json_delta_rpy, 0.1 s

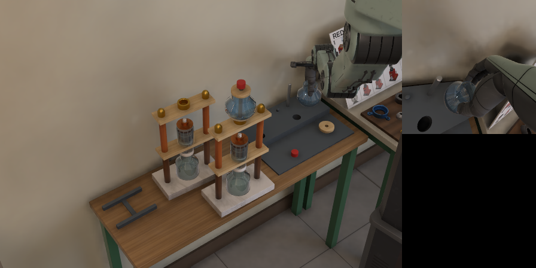R 552 -514 125, 1 -1 -100, 61 -79 1, 62, tips 20 16 149, 30 97 150, 8 97 150, -14 48 79. Base. Camera -410 994 1509, 53 -51 -68, -71 -71 -2

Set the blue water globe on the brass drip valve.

{"arm": {"grip": 0.45, "thumb": {"thumb_x": 0.0, "thumb_y": 1.6, "thumb_z": 0.0}, "index": {"index_x": 0.0, "index_y": -1.5, "index_z": 0.0}, "middle": {"middle_x": 0.0, "middle_y": -1.5, "middle_z": 0.0}}}
